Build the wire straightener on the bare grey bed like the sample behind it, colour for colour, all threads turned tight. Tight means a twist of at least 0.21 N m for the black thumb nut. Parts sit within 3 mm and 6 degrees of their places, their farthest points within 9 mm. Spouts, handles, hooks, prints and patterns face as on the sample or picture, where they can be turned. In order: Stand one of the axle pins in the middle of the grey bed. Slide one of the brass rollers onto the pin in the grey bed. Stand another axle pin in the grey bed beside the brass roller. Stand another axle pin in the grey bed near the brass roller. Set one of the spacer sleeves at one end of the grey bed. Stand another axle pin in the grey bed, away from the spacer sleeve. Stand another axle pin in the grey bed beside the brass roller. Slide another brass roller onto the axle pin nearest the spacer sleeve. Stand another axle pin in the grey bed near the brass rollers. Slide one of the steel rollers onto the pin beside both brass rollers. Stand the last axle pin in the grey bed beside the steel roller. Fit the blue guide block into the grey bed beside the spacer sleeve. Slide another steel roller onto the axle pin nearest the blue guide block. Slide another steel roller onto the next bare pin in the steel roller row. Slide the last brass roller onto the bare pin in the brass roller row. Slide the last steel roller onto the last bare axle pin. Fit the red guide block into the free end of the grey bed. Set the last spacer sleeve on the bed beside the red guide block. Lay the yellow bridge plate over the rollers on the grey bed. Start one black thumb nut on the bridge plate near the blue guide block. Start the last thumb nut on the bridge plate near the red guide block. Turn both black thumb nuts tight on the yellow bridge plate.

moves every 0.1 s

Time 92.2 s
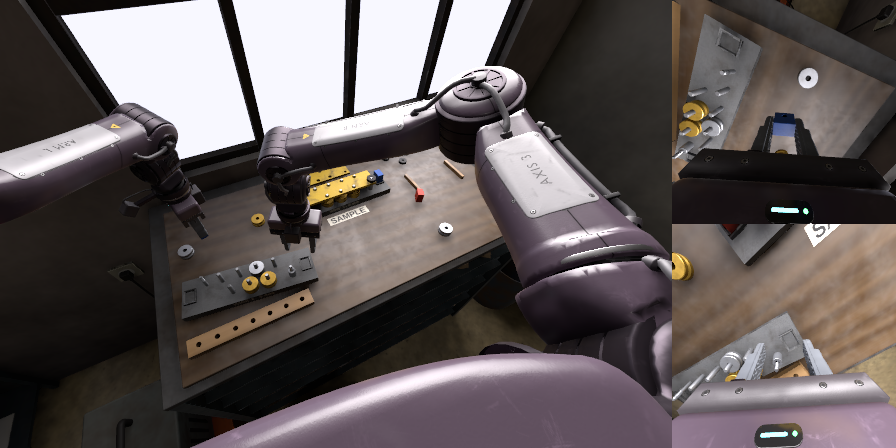C553 R479645343500600500599500488053e546547326 L415639351500600500434500575029e406546280

R551500511500506500500 L534501491500506499500
R551499512500506500500 L534500492500506499500
R551499512500507499500e538495494 L533500491500505500500
R551499512500507499500 L534501491500505500500e511502506
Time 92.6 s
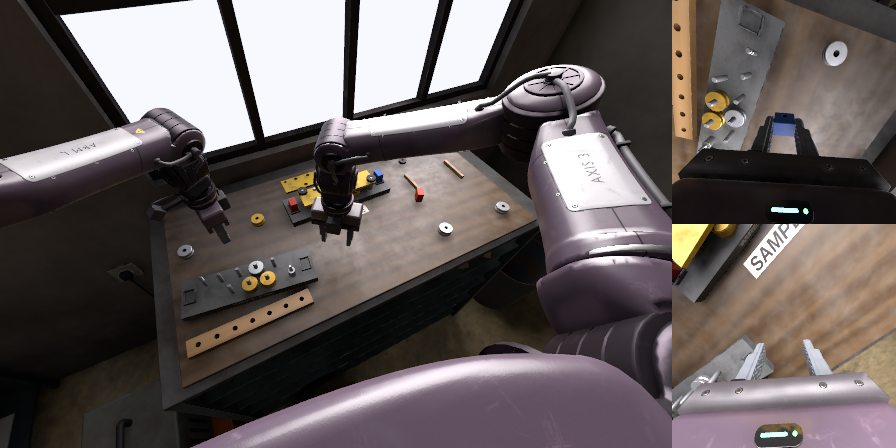C553 R502645348500600500597500478053e565545325 L429639348500600500441500581029e407546280

R550499512500507500500 L534501492500506500500e513499507
R551500512500507500500 L533500492500506500500
R551500511500506500500 L533501491500505500500
R550499512500506500500 L533501491500505500500
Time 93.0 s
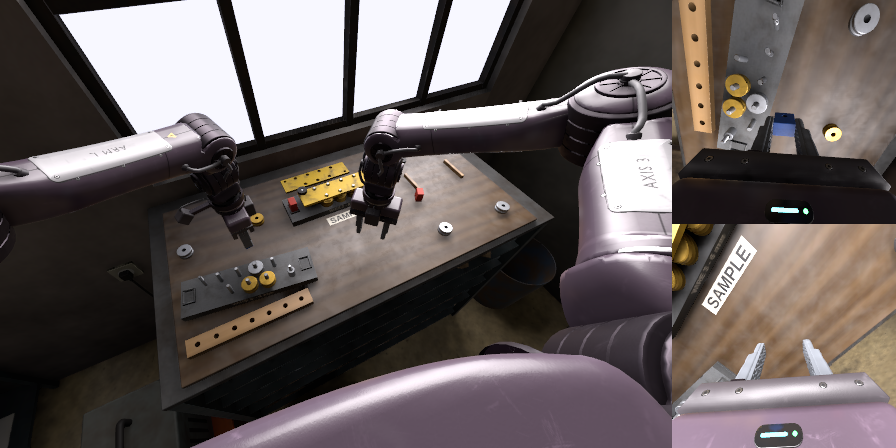C553 R521645353499600500595501469053e582544319 L442640345500600500447500585029e411545283

R549499512500507499500 L533501491500506500500
R549499512500507499500 L532501492500506499500
R549499512500507500500 L532501492500506499500
R550499512501507500500 L533502491500506500500
